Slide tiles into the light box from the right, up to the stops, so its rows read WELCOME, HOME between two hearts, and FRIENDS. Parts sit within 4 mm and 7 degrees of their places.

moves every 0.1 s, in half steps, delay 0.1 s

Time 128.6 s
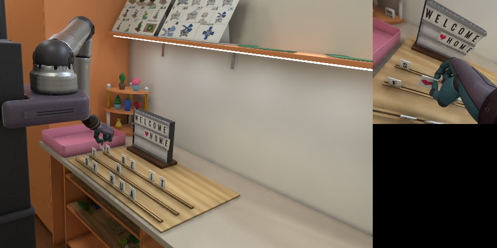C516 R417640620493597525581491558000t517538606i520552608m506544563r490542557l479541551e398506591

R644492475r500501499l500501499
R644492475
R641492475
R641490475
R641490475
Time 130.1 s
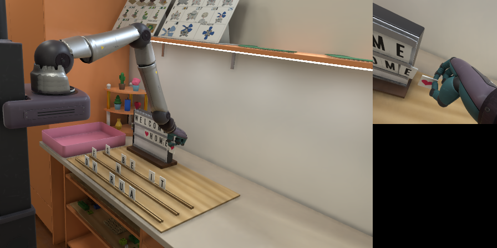C516 R500636620493597524581491558000t517538605i520552608m506545563r490542556l478542550e455508569

hold
hold
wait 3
R497500497
hold
Rt504515491r500501500
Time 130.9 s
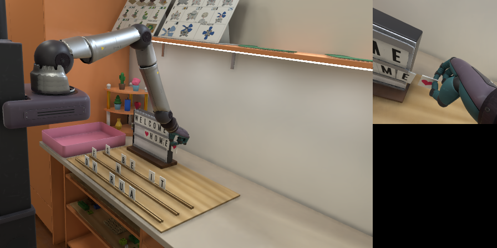C516 R500636620493597525581491558000t517538606i520552608m506545563r490542556l478542550e455509570

hold
hold
R493498502
R488498508502500501500
R481498516
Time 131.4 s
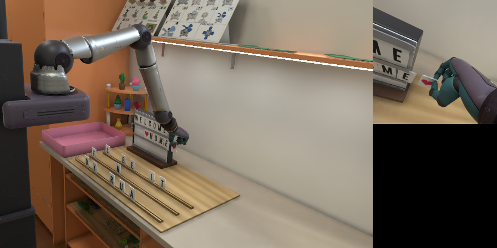C516 R499637621493597525581491558000t519538606i520552608m506545563r490543556l478542550e454509570

R478498520
R474498525
R472498526
R471498528
R470498529
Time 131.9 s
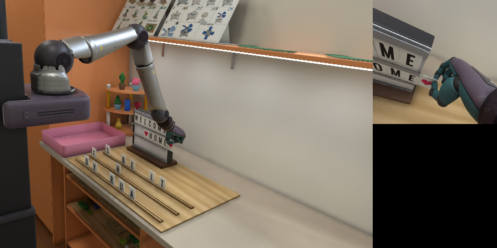C516 R495636626493597525581491558000t519538606i520552608m506545563r490543556l478542550e449509574

R471498528
R475498523
R486498514
hold
hold
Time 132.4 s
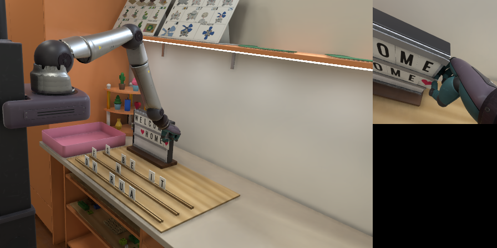C516 R489637631493597525581491558000t519538606i520552608m506545563r490543556l478542550e445509577

hold
hold
Rt502511494i502489493
Rt501504498i501496498
Rt500499500i500501500
Rt500496500i500503500
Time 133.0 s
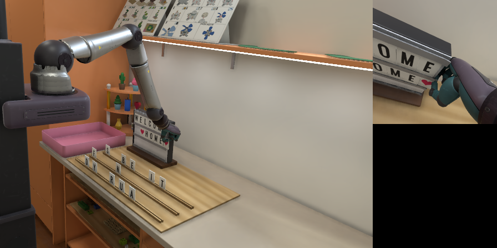C516 R490636631493597525581491558000t519538606i520552608m506544563r490543556l478542550e445509577

Rt500494500i499506500
Rt500492501i499510500m500499505r500498503l500499503
Rt499497501i498507500m500500506r500499503
Ri499504500m500500506r500498507l501498506
R501500496502500501500m500500506r500500504l500499503
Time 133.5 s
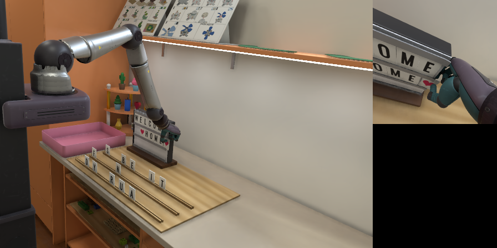C516 R490636631493597525581491558007t518531607i518562608m506544569r490541560l478540554e445509577

R503502490507502498500r500500504
R510508482515504492500m500499503r500500502l500500502
R511516475523508485500m500500502r500500502e493542515
R510522469530510480500r500500502e490554518
R501526474534512479500r500499501l500500502e490566518
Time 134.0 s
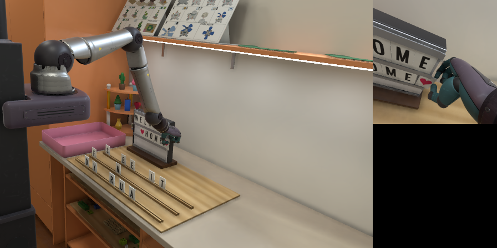C516 R491639629500593536582479553006t518532607i518563608m506543574r490541565l478540558e445515579

R494526476536512476500r500499501e487578518
R486530483538514477500l501500501
R482530485538514477500
R480528486537512478500
R480526486534512479500
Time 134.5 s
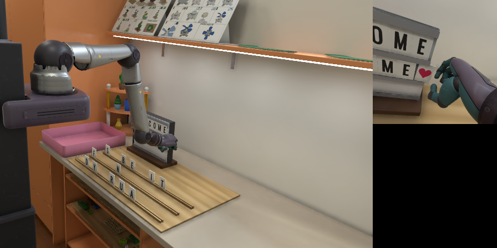C516 R490644626519579558581454537007t518532607i518563608m506543574r490540566l479540559e442532581

R485520490530510480500
R484516497524510484500
R478510513520508486500
R468506528517506489500
R457502542512504492500
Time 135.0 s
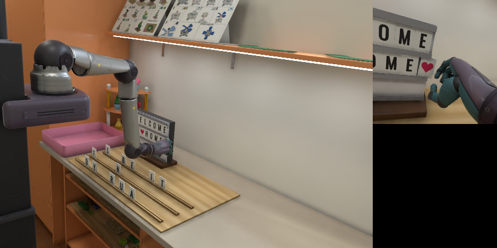C516 R486647628532564570576439522007t518532607i518563608m506543574r490540566l479540559e440546581

R453500549
R453498549
R454498548
R463498537i500499500
R471498528
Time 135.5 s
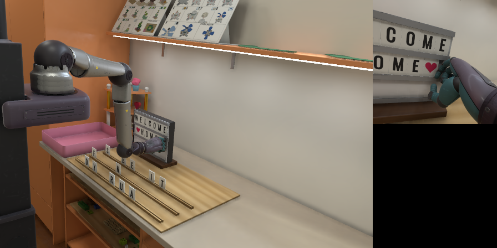C516 R476648638534562571575437519006t518532607i518562608m506543574r490540566l479540559e434548583

R486498514
R492498506
R497498500
hold
hold
R482488477
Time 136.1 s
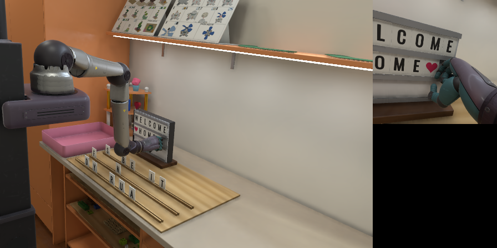C516 R474648640534562571575437519006t518532607i518562608m506543574r490540566l479540559e433548584

R462480458i500501500
R434476444496498505500
R415480449489496507500
R398486469480492512500
R386496490470490517500i500499500e459436523
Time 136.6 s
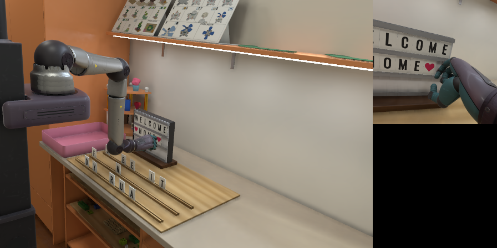C516 R463644632531565569577440522006t518532607i518562608m506544574r490540566l479540559e430541587

R376502505465488523500e455430522
R369506510461486525500
R366506510461486525500
R363508510461486525500
R363508513461486525500
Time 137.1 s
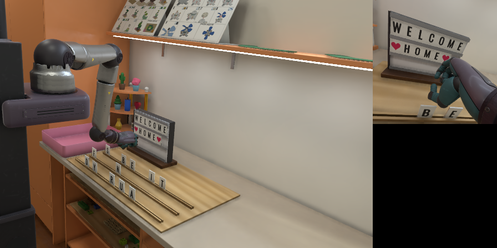C516 R435646633514585551582461543006t518532607i518562608m506544574r490540566l479540559e421527591

R365508514461486525500
R375508512464488524500
R387512509469488521500
R407520505478492513500
R425524505
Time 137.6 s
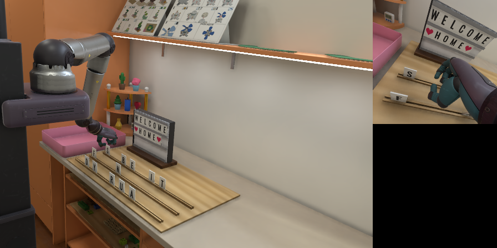C516 R408649634495596527581488557006t518532607i518562608m506544574r490540566l479540559e413520592

R452520501
hold
R494502498
hold
hold
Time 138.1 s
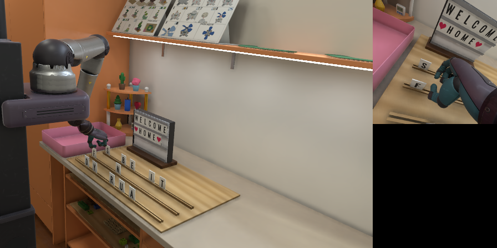C516 R400652635493597524581491558006t518532607i518562608m506544574r490540566l479540559e409523593

R492516506
R484532516
R480548517
R483548514
R492534506
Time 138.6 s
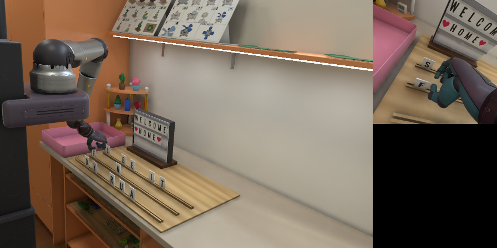C516 R397658638493597524581491558006t518532607i518562608m506544574r490540566l479540559e406530593

hold
R501502498
Rt500505500i501495500
hold
Ri500495500
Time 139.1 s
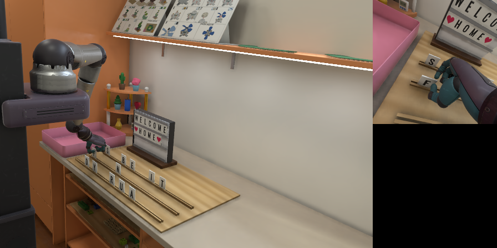C516 R397661638493597524581491558003t518534607i519559608m506544574r490540566l479540559e406532593

Ri500495500
Rt500501500i500495500
Rt500501500i501495500
Rt500503500
Rt500501498i500497498
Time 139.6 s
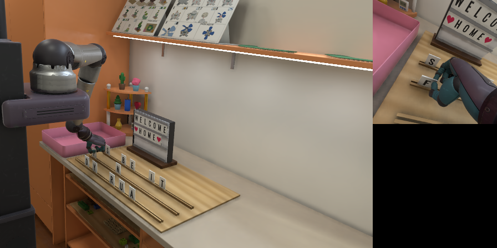C516 R397661638493597524581491558000t518537607i519553608m506543574r490540566l479540559e406532593

Rt501507495i501492495m500500498r500500498l500500498
Rt502513491i503487490m500500497r500500497
R500494497t502515491i503487490m500500497l500500497
R500472497t502516491i503485490m500500497r500500497
R500442497m500500497r500500497l501501498
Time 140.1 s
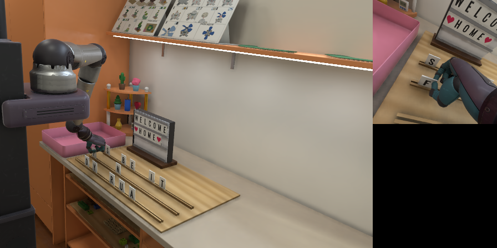C516 R397661638493597524581491558000t518538606i519552608m506544571r490540563l479540556e406531593

R510410495m500500497r500500497l501501498
R526396488m500500497r500500497l500501498
R561412478
R590440468t502516490m500500497r500501497l500500498
R614472461
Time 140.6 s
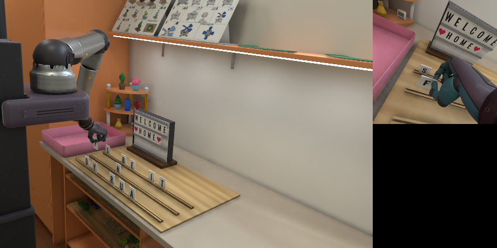C516 R402644636493597524581491558000t518538606i519551608m507544567r491540559l479541554e413513591

R624488458m500500497l500501498
R627498458m500501498r499501499
R627500455
R626500457
R627502455i503485489r500502499
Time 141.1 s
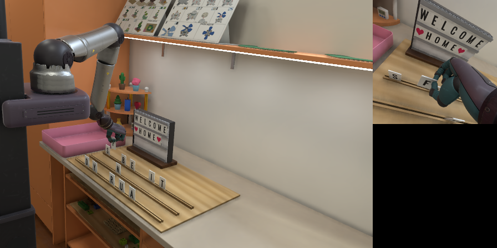C516 R429642628493597524581491558000t518538606i519551608m507545563r490542556l478542551e430509585

R627506458
R626512457
R624520458
R623524457
R623530457
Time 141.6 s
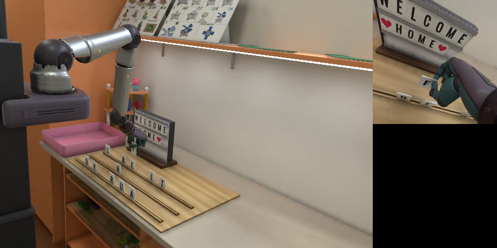C516 R456644620493597524581491558000t518538606i519551608m507545563r490543556l478542551e448512576

R624530458
R625530464503502500500
R624528471
R623522494
R617516520
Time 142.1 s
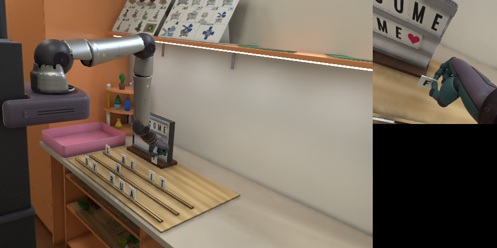C516 R483651613493597525581491558000t518538606i519551608m507545563r490543556l478542551e463519563

R597508540
R570502544
R539498531
hold
hold
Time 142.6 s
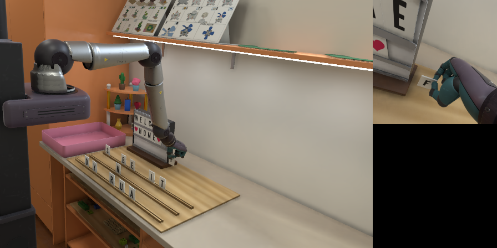C516 R500653620493597525581491558000t518538606i519551608m507545563r490543556l478542551e466524561

hold
hold
R495498503500498500500
R491498508
R483498517
R478498520
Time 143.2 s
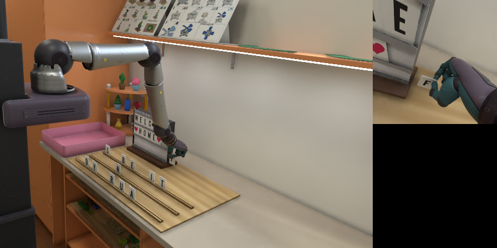C516 R499653622493597525581491558000t518538606i519551608m507545563r490543556l478542551e465524562

R474498525
R472498526
R470498529
R469500531
R471500528
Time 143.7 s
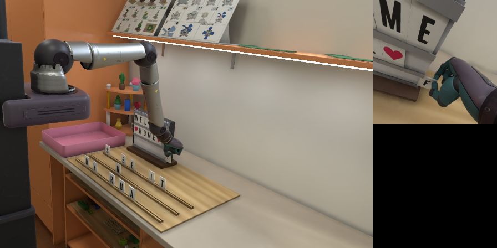C516 R493653628493597525581491558000t518538606i519551608m507545563r490543556l478542551e460524568

R475498523
R486498514
hold
hold
hold
